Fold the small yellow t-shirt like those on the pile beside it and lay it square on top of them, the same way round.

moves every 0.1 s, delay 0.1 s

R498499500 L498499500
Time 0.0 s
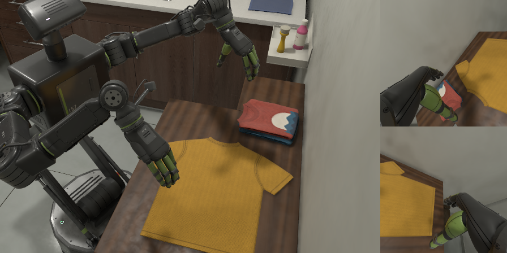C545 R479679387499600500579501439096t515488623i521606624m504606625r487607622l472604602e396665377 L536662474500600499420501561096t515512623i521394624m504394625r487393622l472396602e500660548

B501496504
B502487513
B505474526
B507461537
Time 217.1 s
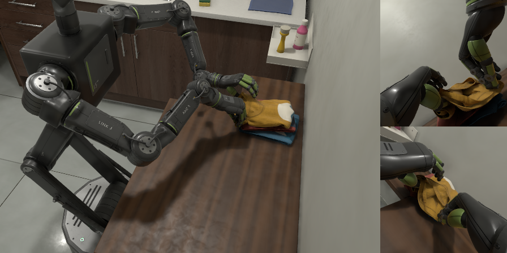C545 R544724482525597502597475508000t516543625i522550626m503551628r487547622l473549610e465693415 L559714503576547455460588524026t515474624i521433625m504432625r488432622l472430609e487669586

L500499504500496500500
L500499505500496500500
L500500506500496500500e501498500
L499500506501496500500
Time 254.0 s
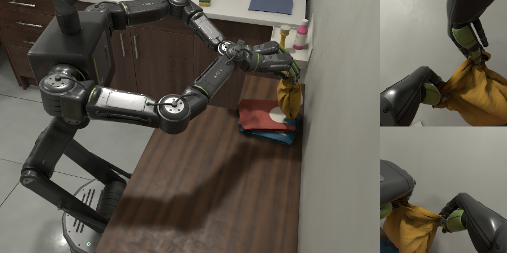C545 R587677481564577499577436498003t515535626i519554626m504552627r487547622l472549609e488665423 L589682509582556488444583508001t515464625i520447626m504449627r488453622l472451610e488656573

R508512501 L507507501500500498500
R508512501 L507507501
R507512500 L506508501500500499500
R503511500 L503508500
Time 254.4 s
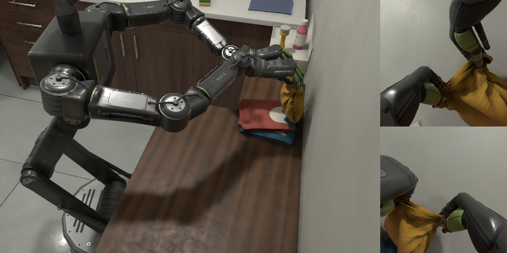C545 R591682482564577499577436498003t515535626i519554626m504552627r487547622l472549609e488667427 L593685510583555488446584508001t515464625i520447626m504449627r488453622l472451610e488660571

R499510499e501501504 L500510500500500499500
R497510499e500503502 L498510499
R498510498 L497509499500500499500
R498511498 L497510499500500499500
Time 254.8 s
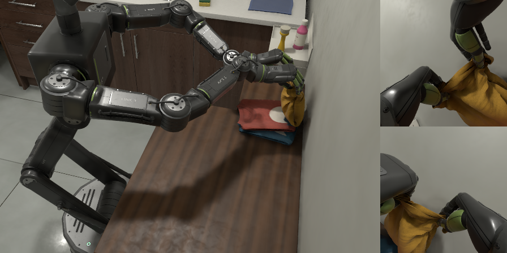C545 R592688482564577499577436498003t515535626i519554626m504552627r487547622l472549609e487669428 L594690510583554488447584508001t515464625i520447626m504449627r488453622l472451610e488663570

R498510499 L498509499
R498506499 L498505499499500499500e501503496
hold
hold
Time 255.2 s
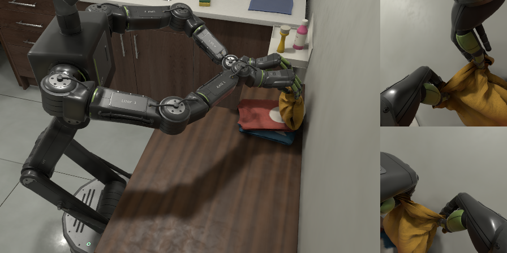C545 R592692482564577499577436498003t515535626i519554626m504552627r487547622l472549609e487671428 L593694510584553488448585507001t515464625i520447626m504449627r488453622l472451610e488665569

hold
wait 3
R497499499
R492500499 L493500499
R486502498 L487502499
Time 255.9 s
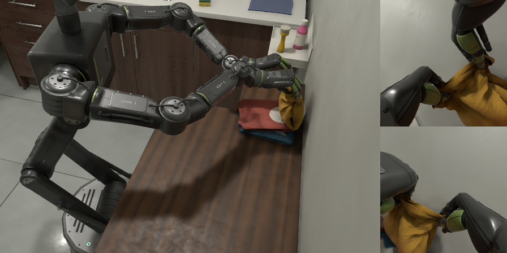C545 R591692482564577499577436498003t515535626i519554626m504552627r487547622l472549609e487672427 L593694510584553488448585507001t515464625i520447626m504449627r488453622l472451610e488665570

R483503499 L484503499
R483503499 L484503499
R484504499 L485503499
R484504499e498504492 L485503498
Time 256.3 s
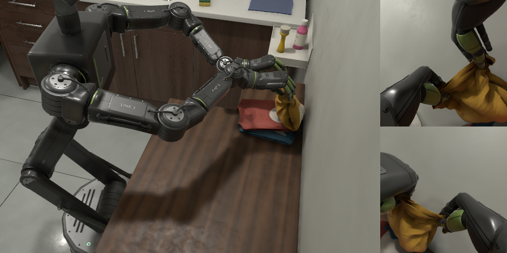C545 R585694482564576499576436498003t515535626i519554626m504552627r487547622l472549609e486675422 L587696510584553488448585507001t515464625i520447626m504449627r488453622l472451610e486666574

R484504499e498503492 L485503499
R483504499e498504493 L485504499
R482506499e497506492 L484506499
R482508499 L484507499
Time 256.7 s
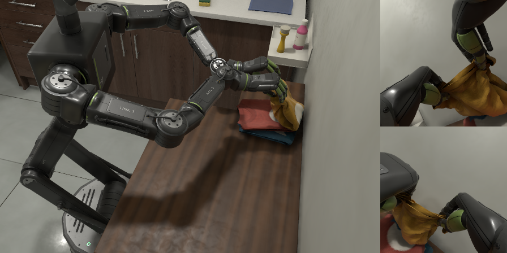C545 R578696482564576499576436498003t515535626i519554626m504552627r487547622l472549609e484677418 L581698510584553488448585507001t515464625i520447626m504449627r488453622l472451610e485667576

R483510499500500499500 L484508499500499499500e498505502
R483510499 L484508499e498504502
R482510499 L484509499e498505502
R482509499 L485509499
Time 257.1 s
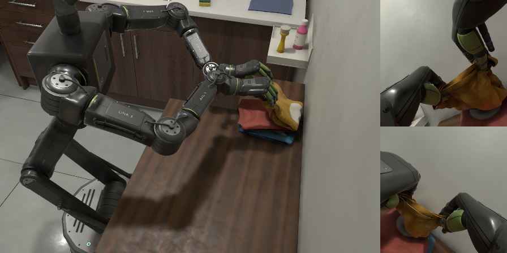C545 R571701482565576499576435498003t515535626i519554626m504552627r487547622l472549609e482681414 L574702510585552488449585507001t515464625i520447626m504449627r488453622l472451610e484669578

R482509499500500499500 L485509499500499499500
R483510499 L485508499
R485511499 L486509499
R487510499 L489509499
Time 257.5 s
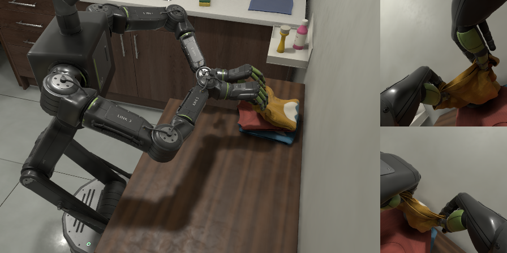C545 R563706482566575499575434498003t515535626i519554626m504552627r487547622l472549609e480685412 L568707510585551489449586506001t515464625i520447626m504449627r488453622l472451610e482672579

R488510499 L490509499
R488510500500500499500e497505499 L490509499500500499500
R487511500e497505499 L490509499
R488511499 L490509499
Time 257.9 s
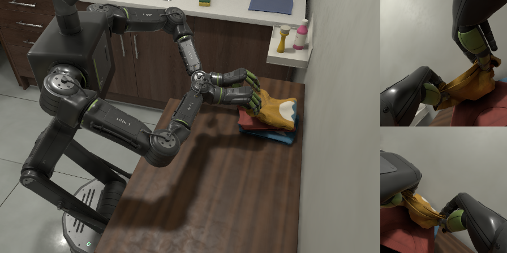C545 R558711482566575499575434499003t515535626i519554626m504552627r487547622l472549609e478688411 L564711510586551489450586506001t515464625i520447626m504449627r488453622l472451610e481675579

R488510499 L490509499500500499500
R488509499500500499500 L491509499e500504498
R493506499 L494505499
R497501499
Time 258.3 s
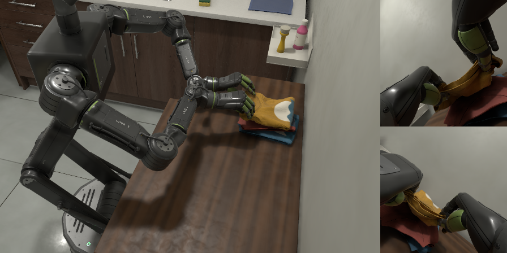C545 R554715482567574499574433498003t515535626i519554626m504552627r487547622l472549609e477691410 L560716510586550489451587506001t515464625i520447626m504449627r488453622l472451610e481677579

hold
hold
hold
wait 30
R500500499500499500500 L497499499500499500500
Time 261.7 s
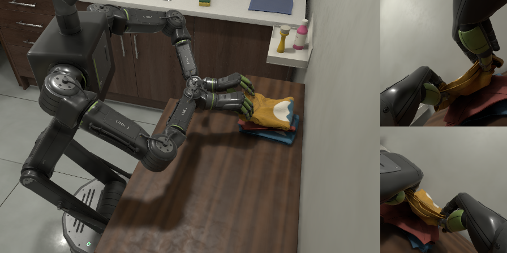C545 R554715482567574499574433498003t515535626i519554626m504552627r487547622l472549609e477691410 L560716510586550489451587506001t515464625i520447626m504449627r488453622l472451610e481677579

R500500499500497500500 L496500499500497500500
R500500498500497500500 L496500499500496500500
R500500498500497500500 L496500499500496500500
R501501498500496500500 L495500499500497500500
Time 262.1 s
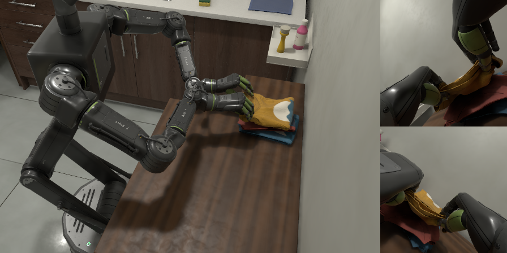C545 R554716482567574502574433502003t515535626i519554626m504552627r487547622l472549609e476691408 L559716510586550493450587503001t515464625i520447626m504449627r488453622l472451610e481679578

R501501499500496500500 L495500499501497500500
R500500499500497500500 L496500499500496500500
R500501499500497500500 L496500499500497500500
R499502499500497500500 L496501500500498499500
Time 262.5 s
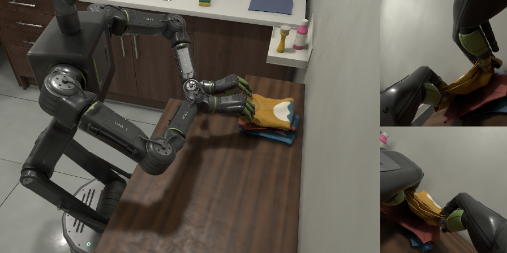C545 R555717482567574505574433506003t515535626i519554626m504552627r487547622l472549609e476690406 L557717510586550498450586501001t515464625i520447626m504449627r488453622l472451610e481680576

R498504498500498500500 L497503499500498499500
R498505499500498500500 L497504499500498500500
R498505499 L497505499500498500500
R498505499500499500500 L497505499
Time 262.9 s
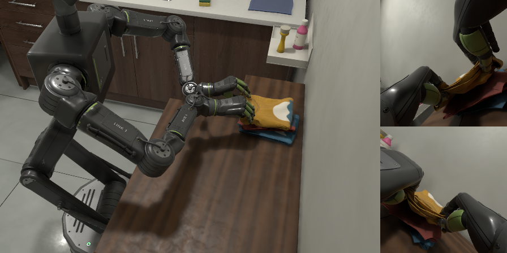C545 R554719481567574507574433508003t515535626i519554626m504552627r487547622l472549609e475691405 L557719510587550500450587500001t515464625i520447626m504449627r488453622l472451610e481682575

R498505499500498500500 L497504499500499500500
Re500498498
R499500499
L499499500
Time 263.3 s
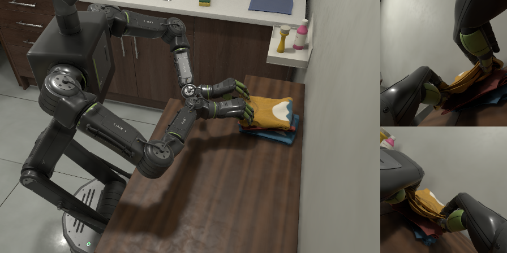C545 R554721481566574508574433509003t515535626i519554626m504552627r487547622l472549609e475691404 L556720510587550501450587499001t515464625i520447626m504449627r488453622l472451610e481683574

hold
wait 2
L499499501
hold
hold
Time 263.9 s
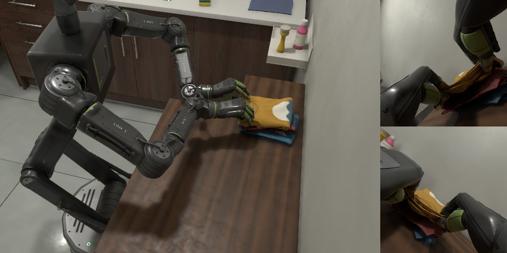C545 R554721481566574508574433509003t515535626i519554626m504552627r487547622l472549609e475691404 L556720510587550501450587499001t515464625i520447626m504449627r488453622l472451610e481683574

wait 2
R499497500t502525491i501488496m500492496r500502500l500501500
R498495500t501511495i502498498m500502497r500509500l499507501
R498495500t500496498i502510499m500513499r500518500l499517501
R499495499t499490499i501516500m501516500r499522501l500519500
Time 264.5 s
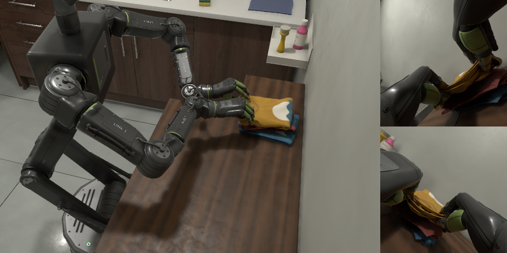C545 R554720481566574508574433509006t516536624i521557626m504557626r487556622l471557610e475691404 L556720510587550501450587499001t515464625i520447626m504449627r488453622l472451610e481683574

R499496499t499488500i500514499m500514499r500513500
Ri500507499m500506499l501507499
Rt500497500i500501499m500501499
R498498499i500499500
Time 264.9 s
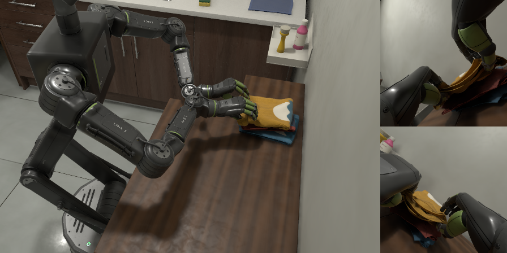C545 R554719481566574508574433509030t515524624i521569625m504569625r487569622l472571609e475690404 L556720510587550501450587499001t515464625i520447626m504449627r488453622l472451610e481683574

Rt500501500
hold
R495499499
R490498499
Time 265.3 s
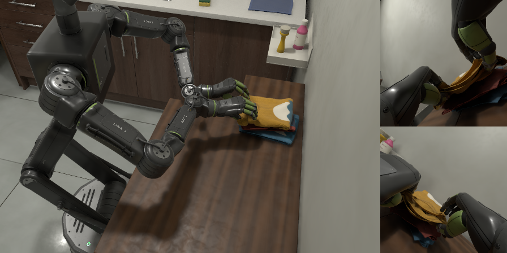C545 R553719481566574508574433509029t515525624i521569625m504569625r487569622l472571609e475691403 L556720510587550501450587499001t515464625i520447626m504449627r488453622l472451610e481683574

R488498499
R489497498
R489497498
R489498499e499499497
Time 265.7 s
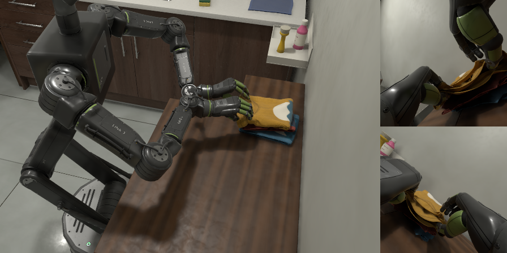C545 R548718480566574508574433509028t515525624i521569625m504569625r487569622l472571609e473691401 L556720510587550501450587499001t515464625i520447626m504449627r488453622l472451610e481683574

R489498499e500499497
R490496498e499499497
R491491497500501501500e500497497
R493485496500502503500e502493497
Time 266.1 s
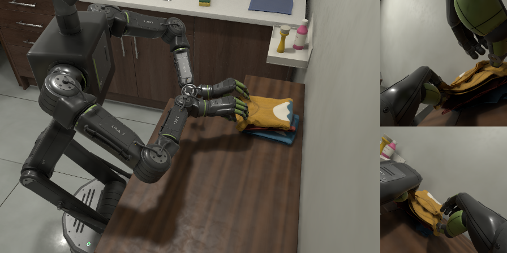C545 R544716480566575508574434509028t515525624i521569625m504569625r487569622l472571609e473691400 L556720510587550501450587499001t515464625i520447626m504449627r488453622l472451610e481683575

R494483495500502504500e504491497
R494481495500502503500e504490497
R494481494499502503500
R494481494499503503500
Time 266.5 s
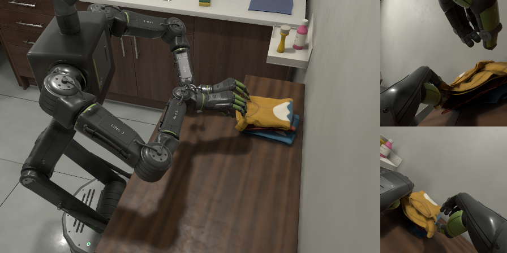C545 R542709477562578505578438506028t515525624i521569625m504569625r487569622l472571609e474687398 L556720510587550501450587499001t515464625i520447626m504449627r488453622l472451610e481683574

R494482495500503503500
R494483496500502503500
R496489497
R498496499500500501500
